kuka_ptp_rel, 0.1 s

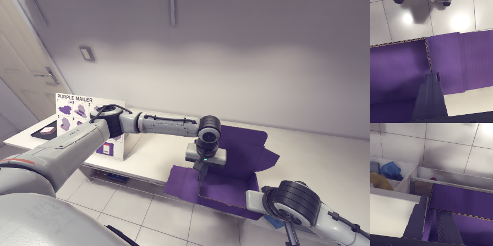R joints 48 34 -69 121 40 -99 61, 411 -121 27, 30 -2 -95, -20 98 -8, 19. L joints 74 30 -84 105 76 -91 86, 418 92 62, 1 0 -100, -20 98 0, 0. Torso joints 369. Base. Head 26 38. Camera 147 38 551, 71 35 -62, 44 -90 0

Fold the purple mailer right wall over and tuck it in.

R: PTP_REL {A1 -0.76, A2 1.33, A3 0.96, A4 0.11, A5 -0.21, A6 2.98, A7 -0.62}
R: GRIP(18.8)
